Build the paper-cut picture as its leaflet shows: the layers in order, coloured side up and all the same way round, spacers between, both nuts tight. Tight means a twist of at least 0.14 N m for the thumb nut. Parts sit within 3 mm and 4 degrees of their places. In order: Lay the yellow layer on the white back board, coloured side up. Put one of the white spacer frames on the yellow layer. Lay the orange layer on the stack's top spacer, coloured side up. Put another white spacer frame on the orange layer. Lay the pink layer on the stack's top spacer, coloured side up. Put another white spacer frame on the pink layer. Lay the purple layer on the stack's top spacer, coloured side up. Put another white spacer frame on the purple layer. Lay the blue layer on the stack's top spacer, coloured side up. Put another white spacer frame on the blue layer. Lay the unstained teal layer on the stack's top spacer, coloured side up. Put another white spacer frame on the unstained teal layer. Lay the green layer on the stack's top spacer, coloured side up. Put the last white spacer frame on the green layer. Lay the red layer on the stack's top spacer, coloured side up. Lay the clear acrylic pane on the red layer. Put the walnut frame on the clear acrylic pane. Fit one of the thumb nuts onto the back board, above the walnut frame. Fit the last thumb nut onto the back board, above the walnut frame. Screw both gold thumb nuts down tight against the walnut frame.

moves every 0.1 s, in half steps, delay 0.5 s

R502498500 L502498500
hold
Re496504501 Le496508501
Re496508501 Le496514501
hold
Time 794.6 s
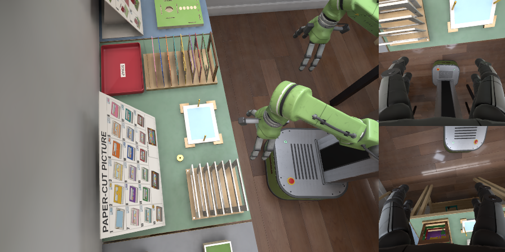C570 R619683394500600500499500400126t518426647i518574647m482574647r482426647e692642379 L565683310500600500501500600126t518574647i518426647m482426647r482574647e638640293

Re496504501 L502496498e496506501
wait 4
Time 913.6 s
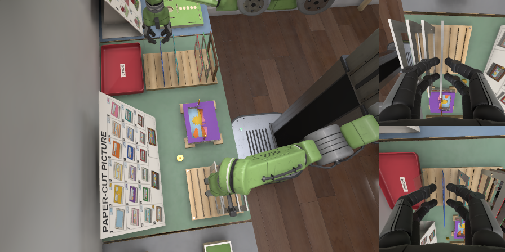C570 R481694415500600500599500513019t518482646i518517647m482517647r482483647e558633407 L535700271500600500401500487009t518512646i518488647m482488647r482512647e607657294

Lt500488494i500518490m500518491r500483491
Lt500476486i500534477m500533478r500467478
Lt500469479i500543465m500543465r500458465
Li500542467m500542467r500459467
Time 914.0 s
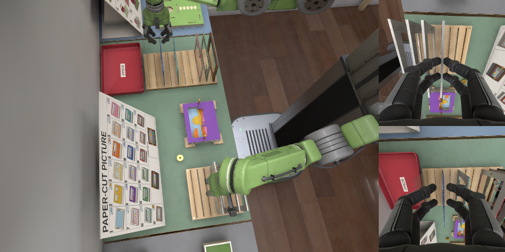C570 R481694415500600500599500513019t518482646i518517647m482517647r482483647e558633407 L535700271500600500401500487002t518509647i518491647m482491647r482509647e606657294

Lm500541467r500460468
L502496502t500471481
L502492502
L502482502
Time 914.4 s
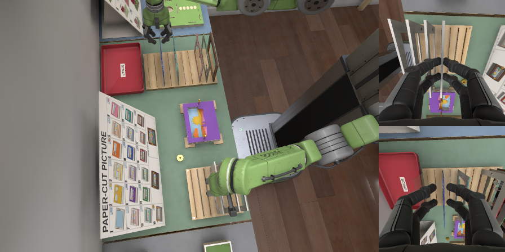C570 R481694415500600500599500513019t518482646i518517647m482517647r482483647e558633407 L535700271500600500401500487000t518507646i518493646m482493646r482507646e606657294

L502470502
L501464514499500506500
L496468533497500515500
L493474555496502523500
L488478574496502531500
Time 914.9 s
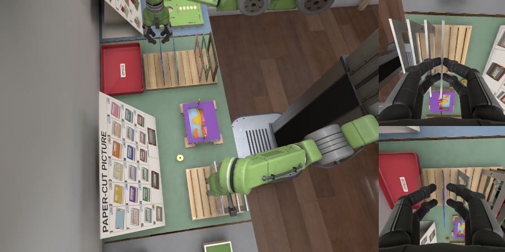C570 R481694415500600500599500513019t518482646i518517647m482517647r482483647e558633407 L535699271500600500401500487000t518506645i518493646m482493646r482506646e606656295

L482482583497500535500
L472484583496500533500
L461484579498500529500
L453484579498500529500
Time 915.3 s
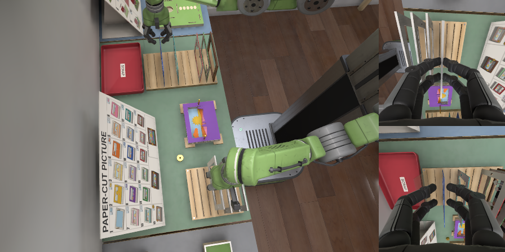C570 R481694415500600500599500513019t518482646i518517647m482517647r482483647e558633407 L534692278490599498401490487000t518506645i518493646m482494646r482507646e610657297

L449482582498500529500
L448482584498500531500
L461490579498500531500
L485504566496500533500
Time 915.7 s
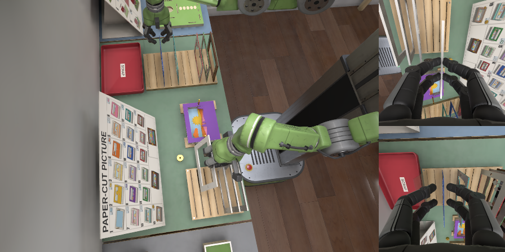C570 R481694415500600500599500513019t518482646i518517647m482517647r482483647e558633407 L527688295467594495407466488000t518506645i518493646m482494646r482506646e617663302

L511518553497500535500
L534530546497500537500
L543534542495502538500
L544536538495502538500
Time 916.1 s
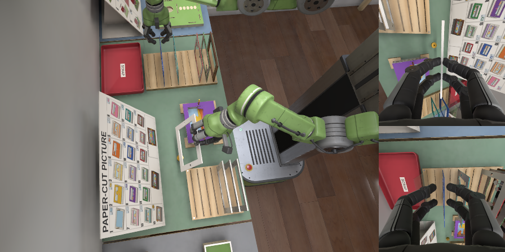C570 R481694415500600500599500513019t518482646i518517647m482517647r482483647e558633407 L516685311450586493415449489000t518506645i518493646m482494646r482506646e617664305

L542538536497500535500
L542538536497500535500
L542540538495500536500
L542540538495502536500
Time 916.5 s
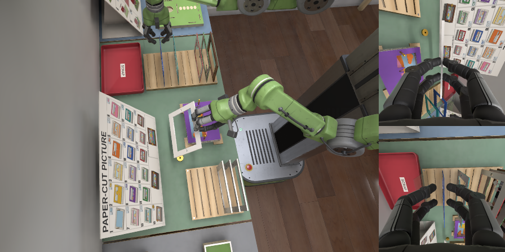C570 R481694415500600500599500513019t518482646i518517647m482517647r482483647e558633407 L520690324428568490432427491000t518506645i518493646m482494646r482506646e634668302

L544542534495502536500
L542542528496500533500
L539542523498500533500
L536540519498502531500
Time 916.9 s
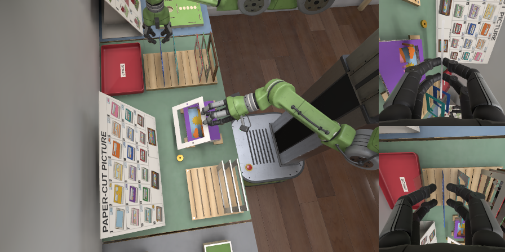C570 R481694415500600500599500513019t518482646i518517647m482517647r482483647e558633407 L527696331414550488450413493000t518506645i518493646m482494646r482506646e643669295

L532532516497502525500
L520520510499500516500
L511510504500500508500
hold
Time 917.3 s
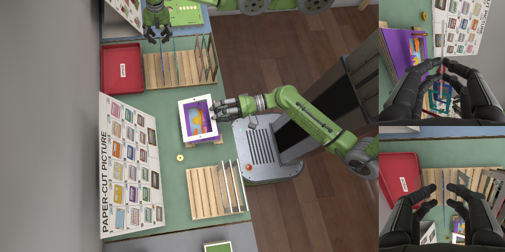C570 R481694415500600500599500513019t518482646i518517647m482517647r482483647e558633407 L537706339404524487477403497000t518506645i518493646m482494646r482506646e642669288

hold
hold
hold
hold
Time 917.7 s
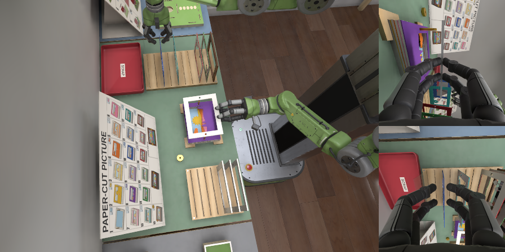C570 R481694415500600500599500513019t518482646i518517647m482517647r482483647e558633407 L541710341401511487489401499000t518506645i518493646m482493646r482506646e639670290

L502500498
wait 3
R506504499 L502502500
R508512500 L502504500
R508520500 L502508500502500498500
R506526501 L502514500501500496500
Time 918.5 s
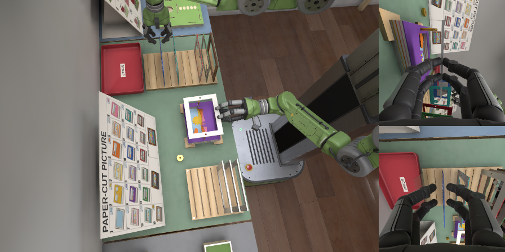C570 R481694415500600500599500513019t518482646i518517647m482517647r482483647e558633407 L541711341401510487490401499000t518506645i518493646m482493646r482506646e639670290

R506524499 L502516500501500496500
R504516499t500502500i500497500m500497500r500503500 L502518500501500494500
R504508499t500505500i500495500m500495500r500505500 L502520500500500492500
Ri500495500 L502524498500500492500
Rt500505500i500495500m500495500r500505500 L502520500501500494500
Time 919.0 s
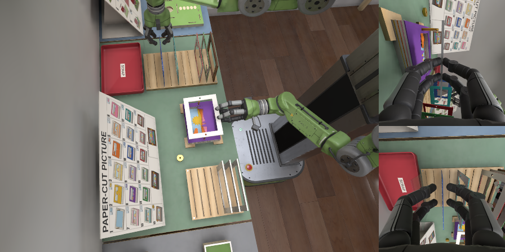C570 R482697415500600500599500513019t518482646i518517647m482517647r482483647e559635407 L541712341401512487489401498000t518506645i518493646m482493646r482506646e638670290

R502498498t500505500i500495500m500495500r500505500 L502514500501500494500t500478487i500534477m500534477r500468478
Rt500505500i500495500m500495500r500505500 Lt500492496i500513494m500513494r500488494
Rt500505500i500495500m500495500r500505500 Lt500501500i500499500m500499500r500500501
Rt500505500i500495500m500495500r500505500 Lt500501500r500501500
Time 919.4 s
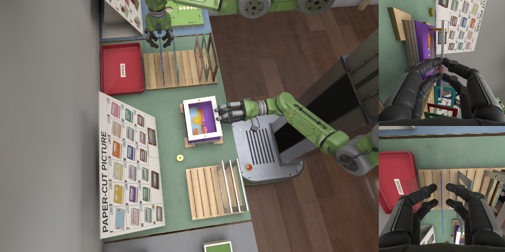C570 R482701415500600500599500513013t518486646i518514647m482514647r482486647e560636407 L541717341402516487484401498000t518506645i518493646m482493646r482506646e638671291

Rt500505497i500491495m500491496r500509496 Lt500501500i500499500m500499500r500501500
Rt500517490i500474484m500475485r500525485 L502500500t500502499i500499499m500499499r500502499
Rt500527481i500461470m500462470r500538471
Rt500529480i500459468m500460468r500540468
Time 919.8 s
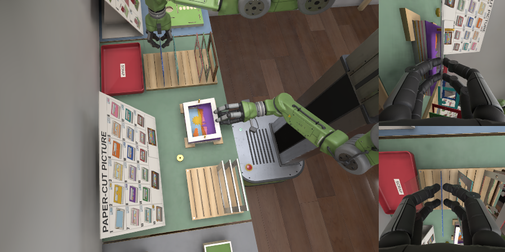C570 R482701415500600500599500513001t518492647i518509647m482509647r482491647e559636407 L541720341403520487480402498000t518507646i518493646m482493646r482507646e638671292

Lt500499500
Li500498500m500498500r500501500
Lt500500501i500498501
Lt500501501
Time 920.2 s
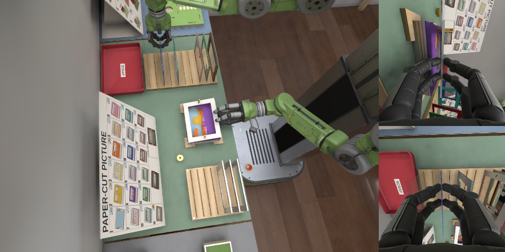C570 R482701415500600500599500513000t518494646i518506646m482506646r482494646e559636407 L541720341403520487480402498003t518510645i518490646m482490646r482510646e638671292

Lt500502501m500499501r500501501
Lr500501501
hold
Lr500501500
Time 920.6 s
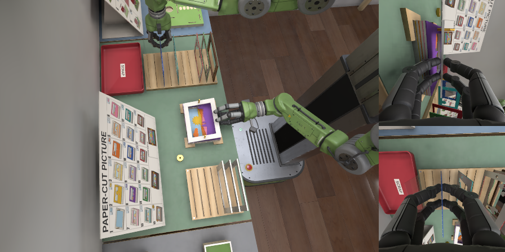C570 R482701415500600500599500513000t518495645i518506645m482506645r482495645e559636407 L541720341403520487480402498004t518510645i518490646m482490646r482510646e638671292

hold
R502494500 L504498499t500501501
R502488500
R504476497 L506500499t500501500
R507466493 L510502500
R510456478 L514502499
R514450458 L516500501t500502500i500498500m500498500r500502500
